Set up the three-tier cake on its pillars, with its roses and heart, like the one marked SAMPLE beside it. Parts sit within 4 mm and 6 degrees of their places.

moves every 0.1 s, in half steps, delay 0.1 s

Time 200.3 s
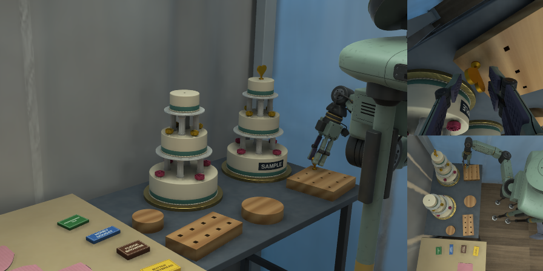C517 R611669709464593489530500405044e681633642

R500506500
hold
hold
R501500499500500500463
hold
R500500500
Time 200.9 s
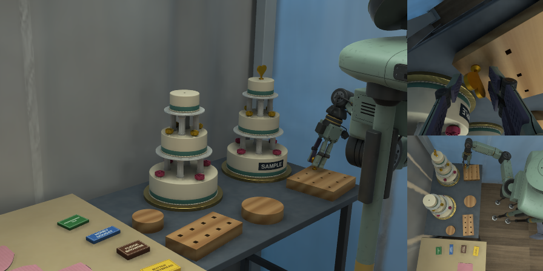C517 R611670709464593489530500404039e681633642

hold
hold
hold
hold
hold
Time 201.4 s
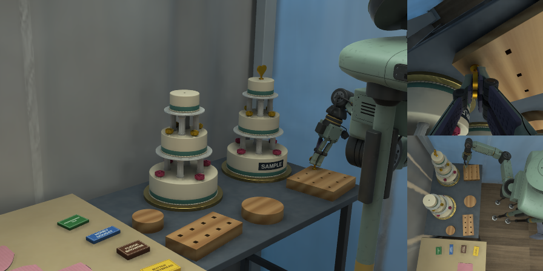C517 R611670709464593489530500404006e681633642

R500490500e499500501
R500470500e498490504
R497450500e498478507
R493434498e497466511
R476426492500498500500e491462517
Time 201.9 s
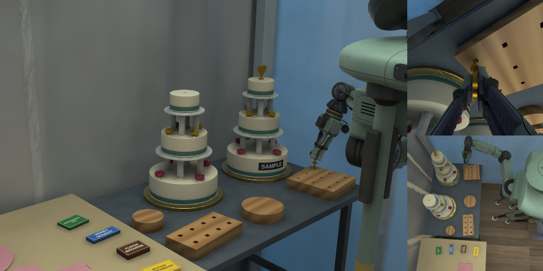C517 R611661709464593489530500404006e681629643

R450422483500496500500
R429428475500494500500
R416432470500494500500
R415434469500494500500
R415434469499494501500
